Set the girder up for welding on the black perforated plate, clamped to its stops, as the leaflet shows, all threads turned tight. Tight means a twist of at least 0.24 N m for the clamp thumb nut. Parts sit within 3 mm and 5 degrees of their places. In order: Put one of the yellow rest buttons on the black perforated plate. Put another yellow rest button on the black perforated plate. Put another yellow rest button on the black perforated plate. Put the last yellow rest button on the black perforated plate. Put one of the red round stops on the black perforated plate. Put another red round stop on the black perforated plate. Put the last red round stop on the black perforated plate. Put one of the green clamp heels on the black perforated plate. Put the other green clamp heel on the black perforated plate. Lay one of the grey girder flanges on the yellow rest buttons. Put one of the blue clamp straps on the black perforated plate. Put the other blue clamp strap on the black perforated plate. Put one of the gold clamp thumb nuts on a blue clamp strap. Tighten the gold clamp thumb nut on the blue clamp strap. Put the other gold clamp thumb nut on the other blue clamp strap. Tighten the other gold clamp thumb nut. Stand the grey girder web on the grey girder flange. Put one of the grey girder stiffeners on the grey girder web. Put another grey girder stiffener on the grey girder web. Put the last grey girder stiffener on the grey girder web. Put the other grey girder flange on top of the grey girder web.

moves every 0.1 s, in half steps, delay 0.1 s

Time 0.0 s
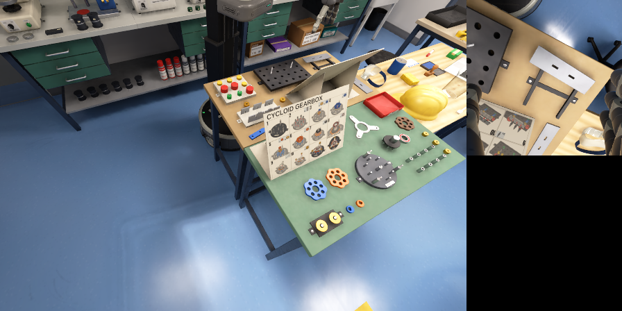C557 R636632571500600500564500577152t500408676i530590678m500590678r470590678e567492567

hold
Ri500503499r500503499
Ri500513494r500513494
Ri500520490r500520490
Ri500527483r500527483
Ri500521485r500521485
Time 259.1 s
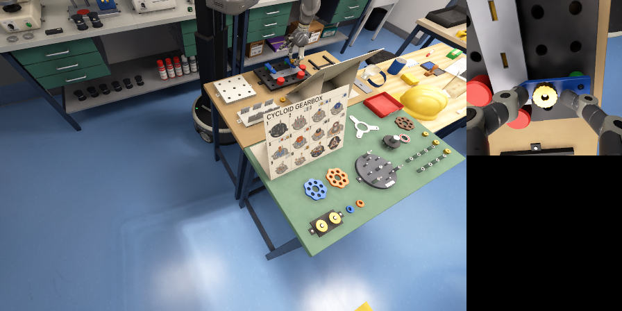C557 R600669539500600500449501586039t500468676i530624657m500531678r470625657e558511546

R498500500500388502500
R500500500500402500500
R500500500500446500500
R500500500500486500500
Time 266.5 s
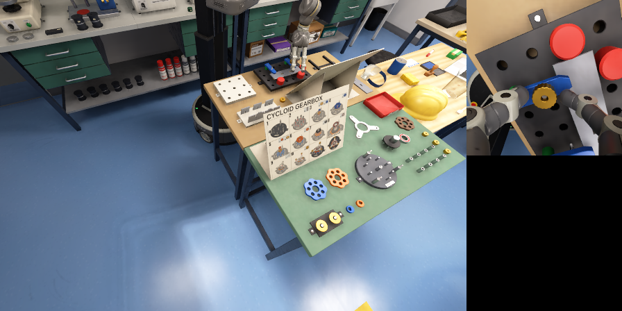C557 R600670540500600500526500403038t500468676i530623659m500530678r470624657e575514579

R500500498500386500500
R500500500500388500500i500503497
R500498500500388500500i500503497
R498500500500388502500e484494462
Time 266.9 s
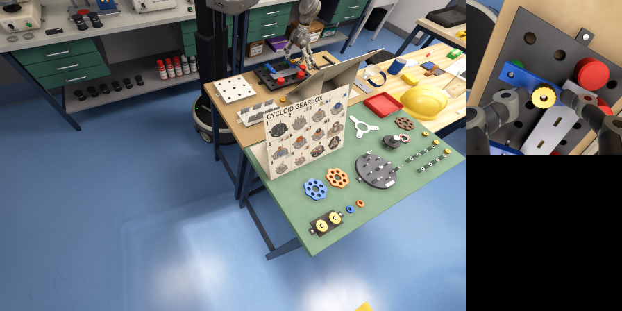C557 R600670539500600500591500458038t500468676i530623659m500530678r470624657e570511569

R500500500500388502500
R500500500502388500500
R500500498502388500500
R498498498500388500500e484498469
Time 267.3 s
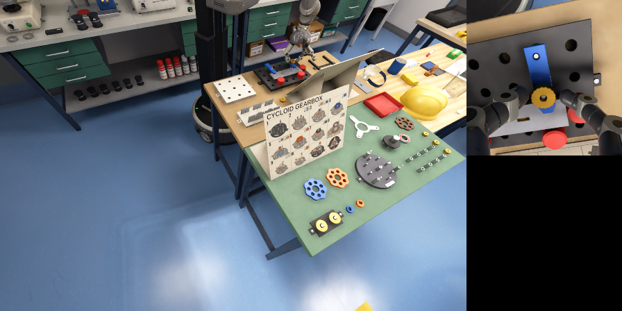C557 R600670539500600500590500543038t500468676i530622659m500530678r470624657e566510560

R500498500500388500500
R500500502500386500500
R500500500500388500500
R500500498500388500500
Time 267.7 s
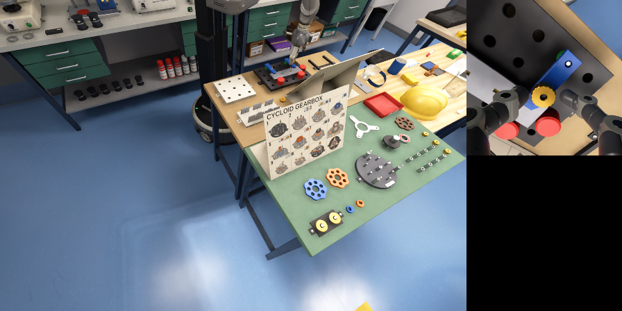C557 R600669540500600500525500597038t500468676i530622659m500530678r470624657e562510553

R500500500500388500500
R500500500502388500500e481506465
R500500500502388500500
R500500500500388500500
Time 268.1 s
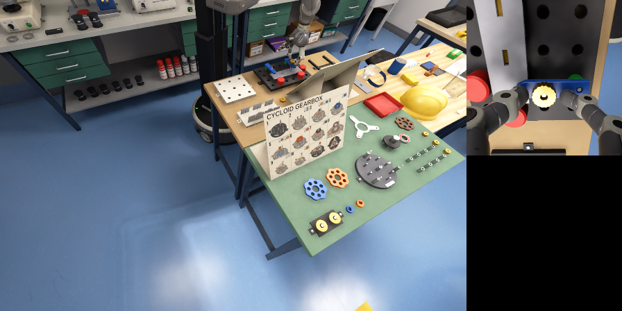C557 R600669539500600500442500581038t500468676i530622659m500530678r470624657e558511545

R498500500500388500500
R498500500500418500500
R500500500500464500500
hold
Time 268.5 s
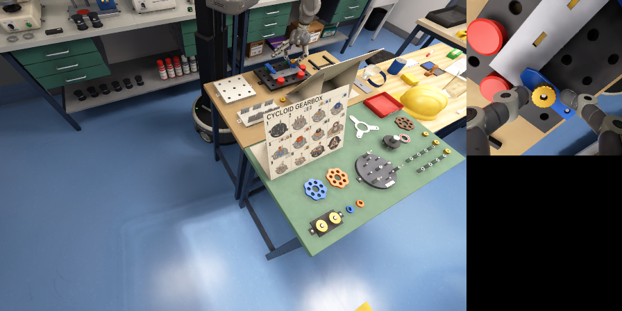C557 R600669539500600500406500535038t500468676i530622659m500530678r470624657e554512540

hold
Rt500501500i500503498m500499500
Rt500505500m500495500
hold
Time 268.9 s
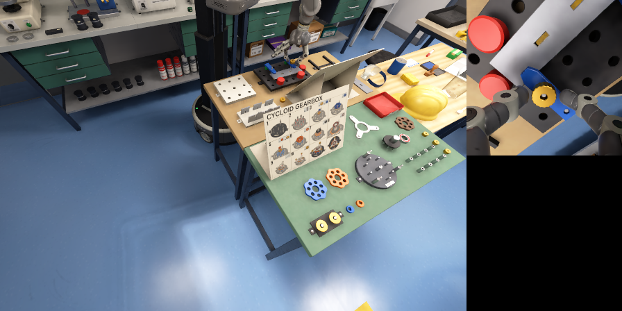C557 R600669540500600500406500534036t500469676i530623658m500529678r470624657e554512539

Rt500505500m500495500
Rt500505500m500495500
Rt500501500m500499500
Rt500506498i500498502m500492497r500498502
Rt500511496i500493506m500483494r500495505
Rt500515495i500493506m500478492r500493506
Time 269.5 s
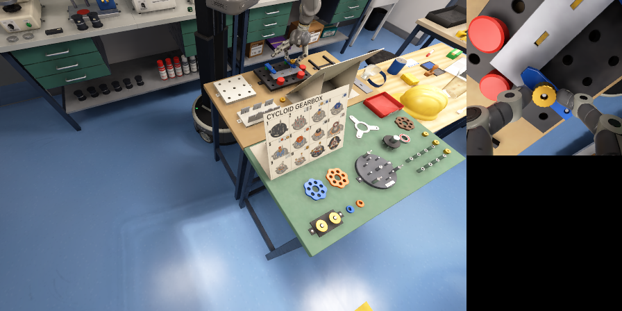C557 R600669540500600500406500535028t500473676i530624658m500524678r470623658e554512539

R500500500500530500500t500514495i500492506r500492506
R500500500500574500500t500515495i500492506m500479492r500492506
R500498500500602500500i500492506r500492506
R500498500500610500500i500492505r500492505
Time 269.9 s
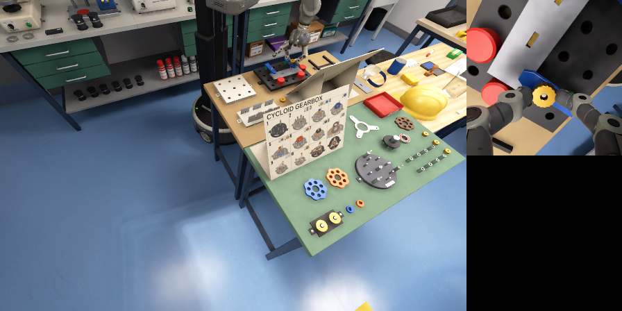C557 R600670540500600500425500566026t500474676i530614666m500523678r470614666e557511543

R498500500500610500500i500492505r500492505
R498500500500608500500i500492505r500492505e523492542
R498498500500608500500i500492505r500492505
R498498500498610500500i500492504r500493504
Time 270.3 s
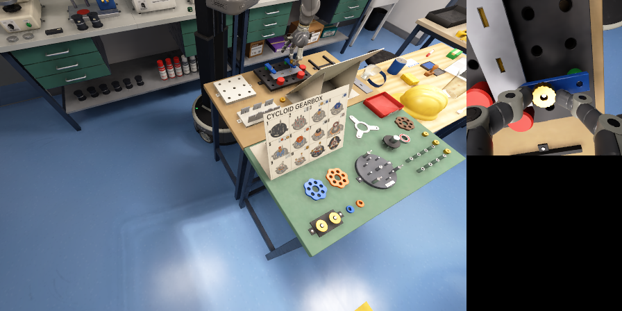C557 R600670539500600501500499600026t500474676i530604672m500523678r470604672e561510551

R498500500500610502500
R498500500500608502500
R498500500500608500500i500497501r500498500
R498498502500610500500
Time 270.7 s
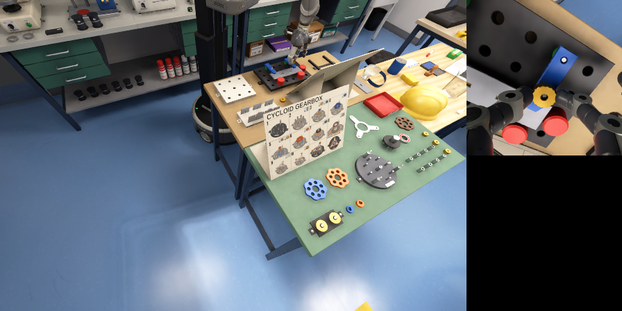C557 R600670539500600500574500567026t500474676i530597675m500523678r470598675e565510559

R498498502500610500500r500498501
R498500502500608500500r500498501
R498500502500608502500
R498500502500608502500e522508549
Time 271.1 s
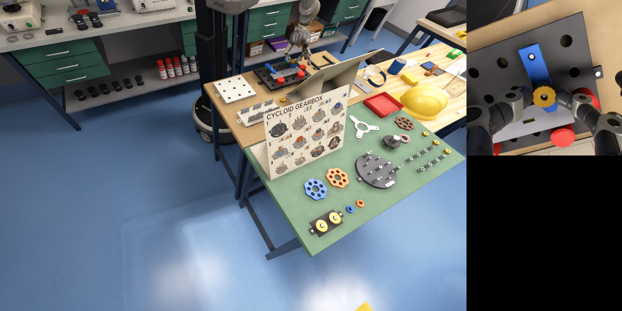C557 R600670539500600500600500499026t500474676i530595676m500523678r470596676e568510564

R500500502500608500500
R500500502500610500500
R500500502500608500500
R500500502500608500500
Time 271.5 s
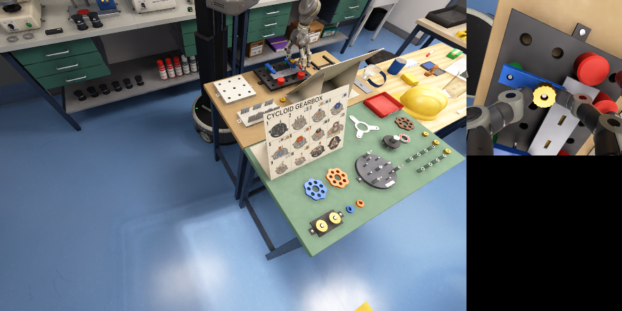C557 R600670539500600500566500425026t500474676i530595676m500523678r470595676e572512574

R500500502500610500500
R500500502500608502500
R500500502500608502500e526524560
R500500500500610500500
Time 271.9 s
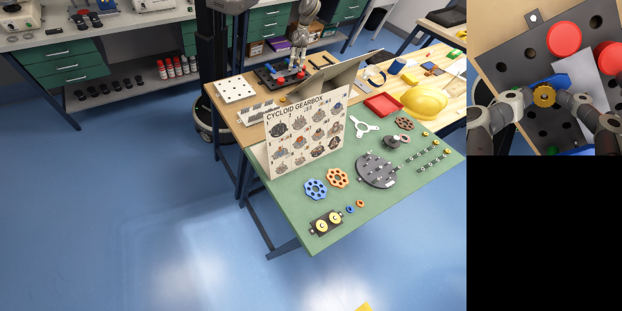C557 R600670539500600500478500403026t500474676i530595676m500523678r470595676e578517588

R500500500500610500500
R500500500500608500500
R500500500498608500500
R500500500498610500500
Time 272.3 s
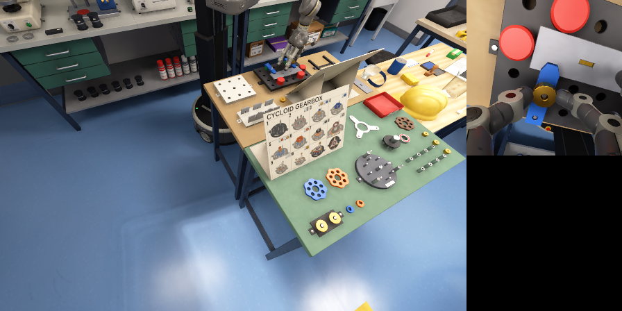C557 R600670540500600500412500452026t500475676i530595676m500523678r470595676e582523599

R500500500500610500500
R498500500500608500500e514538548
R498500500500608500500
R498500500500606500500
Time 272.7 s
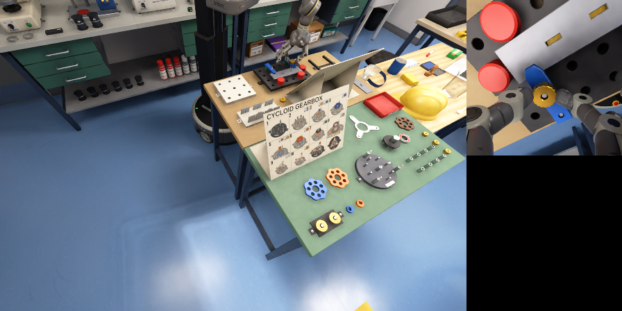C557 R600670540500600500406500533026t500474676i530595676m500523678r470595676e586532609

R498500500500604500500
R498500500500604500500
R498500500500584500500
R498500500500542500500e503522518
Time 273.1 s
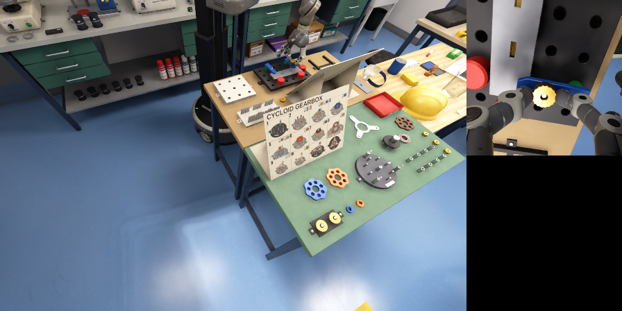C557 R600670539500600500457500590026t500474676i530595676m500523678r470595676e587539616

hold
hold
hold
Rt500508497m500488496
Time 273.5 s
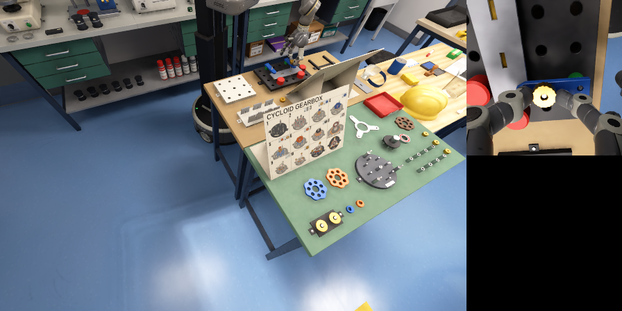C557 R600670539500600500467500594026t500474676i530595676m500523678r470595676e588541617

R498500500500494500500t500501500m500499500
R498500500500480500500t500499500m500501500
R498500500500464500500t500498500m500503500
R500500500500436500500t500497500m500503500
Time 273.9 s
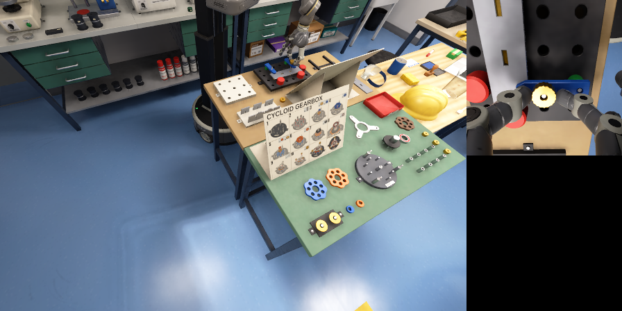C557 R600670539500600500453500588030t500472676i530595676m500525678r470595676e587539616

R500500502500410500500t500497500m500504500
R502500502500396500500t500497500
R500500500500392500500i500502499r500502499
R500500498500392500500t500498500i500507497r500507497
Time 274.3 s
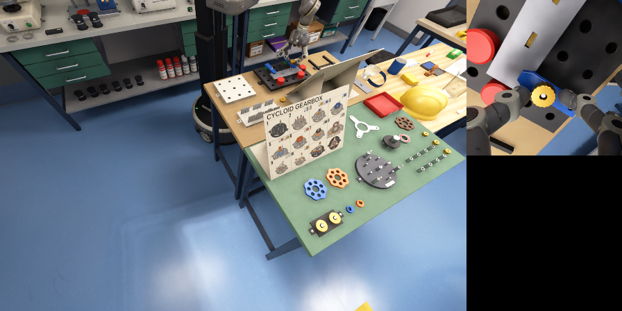C557 R600670540500600500405500532037t500469676i530595676m500529678r470595676e585531608

R500498498500392500500i500515492r500516492
R500498500500392500500i500519489r500518489
R500498500500390500500i500518488m500501500r500518487
R500498500500388500500i500514490r500511492
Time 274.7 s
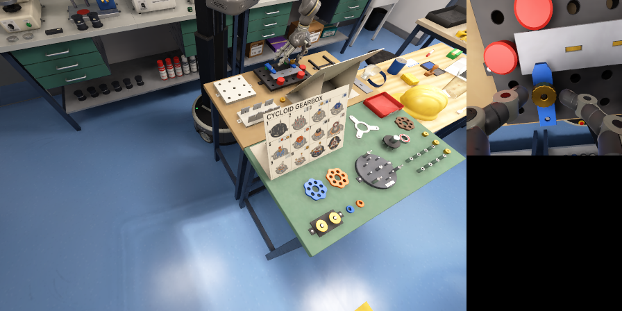C557 R600670540500600500408500461038t500468676i530612667m500529678r470612667e583524600

R500500500500386500500i500509493r500509493
R500500500500386500500i500505496r500505496e482474451
R500498500502386500500i500502498r500503497
R500498500502386500500
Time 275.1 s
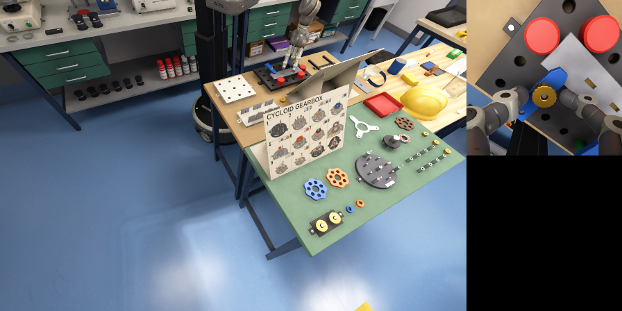C557 R600670540500600500483500402039t500468676i530624658m500530678r470623658e577516586

R498500500500388500500i500501499
R498500500500388500500i500503497r500504496
R500498500500386500500
R500498498500388500500
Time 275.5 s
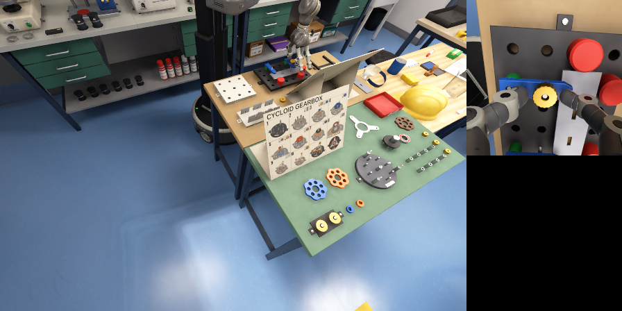C557 R600670540500600500565500424039t500468676i530622659m500530678r470622660e572512574

R500500500500388500500
R500500500500388502500
R500500500500388502500
R500500500500388500500e483496465
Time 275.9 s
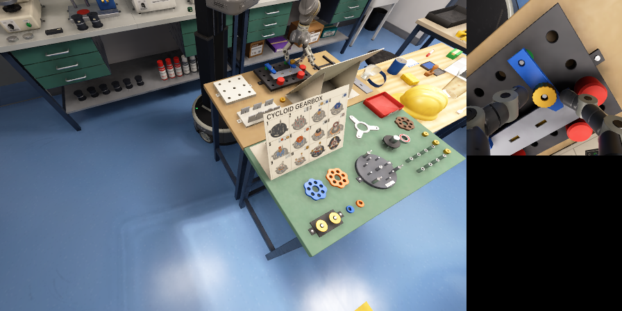C557 R600670540500600500599500490039t500468676i530622659m500530678r470622659e569510567

R498500500500388500500
R498498500500386500500
R500498498502388500500
R500500498500388500500
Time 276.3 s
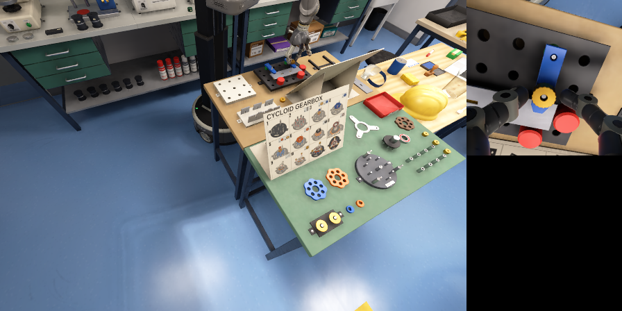C557 R600669540500600500564500577039t500468676i530622659m500530678r470622659e564510557

R500500500500388500500e486502470
R500500502500388500500
R500500500500388500500
R500500498500388500500
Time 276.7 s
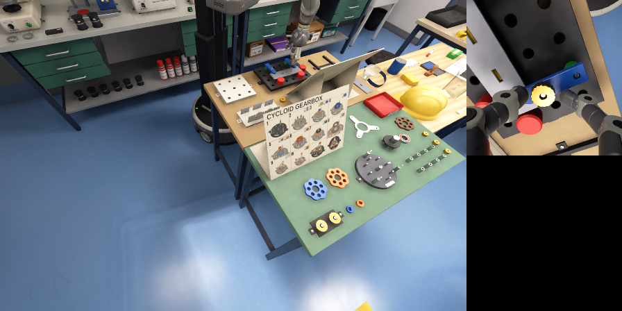C557 R600669540500600500481500598039t500468676i530622659m500530678r470622659e560510549

R500500498500388500500
R500500500500388500500
R500500502500388500500e481508467
R500500500500418500500
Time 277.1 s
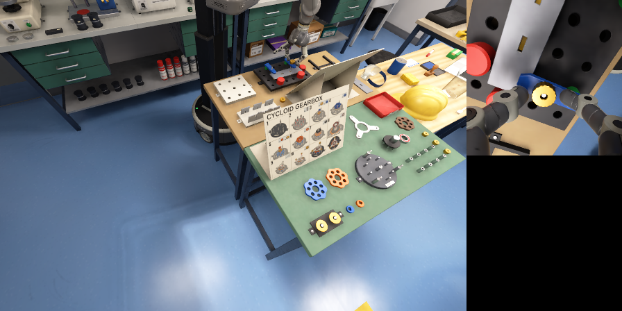C557 R600669540500600500413500549039t500468676i530622659m500530678r470622659e555512541

R500500500500466500500
R500500500500494500500
hold
Rt500501500i500503498m500499500r500503497
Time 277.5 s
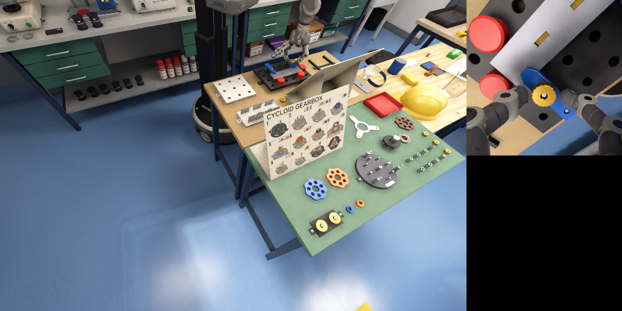C557 R600669540500600500406500534039t500468676i530622659m500530678r470622659e555512540

Rt500505500m500495500
hold
Rt500505500m500495500r500503497
Rt500505500m500495500
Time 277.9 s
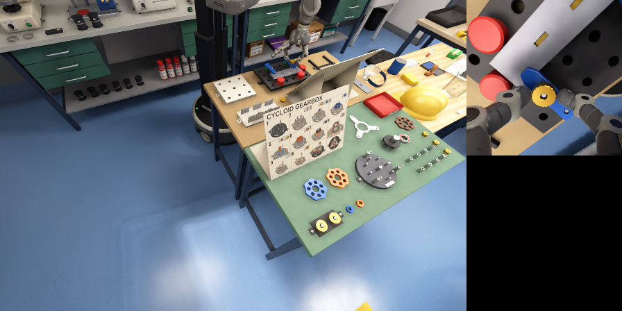C557 R600669540500600500406500535029t500472676i530624657m500525678r470621660e555512540

Rt500501500m500495500
Rt500503499m500496499
Rt500508497i500495505m500488496r500501499
Rt500514495i500493506m500481492r500497502
R500500500500528500500t500515495i500493506m500479492r500494505
R500500500500574500500t500515495i500490508m500479492r500493505
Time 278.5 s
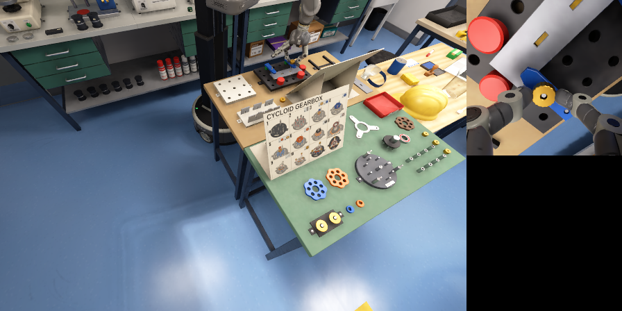C557 R600670540500600500406500535026t500474676i530621660m500523678r470618663e555512540

R500498500500602500500i500494505r500495503
R500498500500608500500i500495503r500496503
R500500500500610500500i500497502r500493504
R500498500500610500500i500496502e520494541
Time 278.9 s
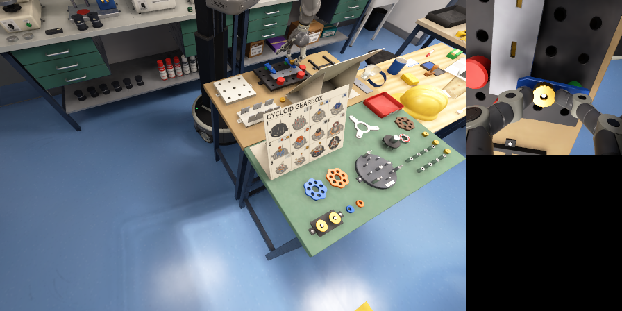C557 R600670540500600500458500591025t500474676i530609669m500523678r470610669e559511547

R500498500500610500500i500495503r500497502
R500500500500608500500r500496502
R498498500500608500500i500495503
R498498500500608500500
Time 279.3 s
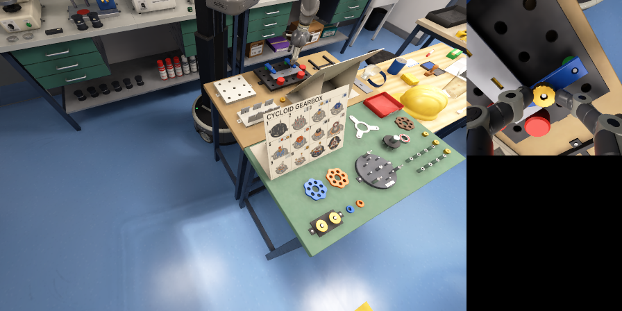C557 R600670539500600500541500591025t500475676i530604672m500523678r470603673e563510555

R500500500500608500500r500497501
R500500500500608500500
R498498500500608502500i500499500r500496501
R498498502500608502500r500496502e523504544
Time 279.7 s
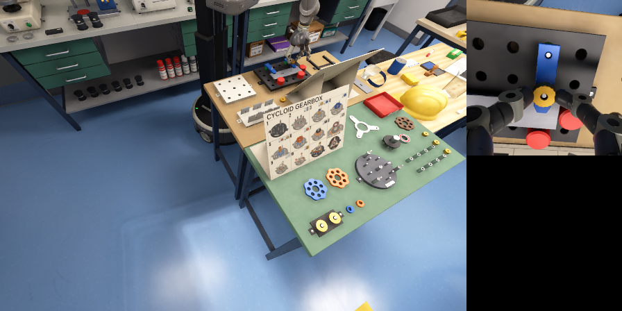C557 R600670539500600500595500531025t500475676i530601674m500523678r470598675e567510562

R500500502500608500500i500498500m500478492
R500500500500608500500i500497501
R498500500500608500500i500496502
R498500502498610500500i500496502
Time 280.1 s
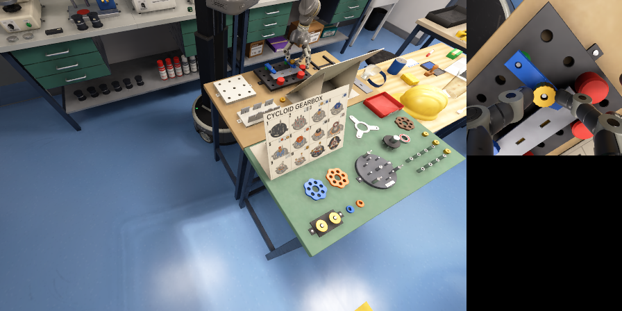C557 R600670539500600501586500450025t500475676i530598675m500523678r470595676e571511571

R500500502498608500500
R500500500500608500500e523516553
R500500500500608500500
R500500500500608500500
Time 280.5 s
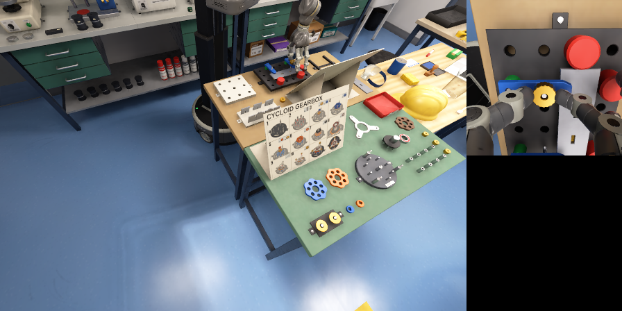C557 R600670539500600500520500402025t500475676i530595676m500523678r470595677e576515583

R498500500500608500500
R498500500500608500500
R500500500500580500500
R500500500500536500500
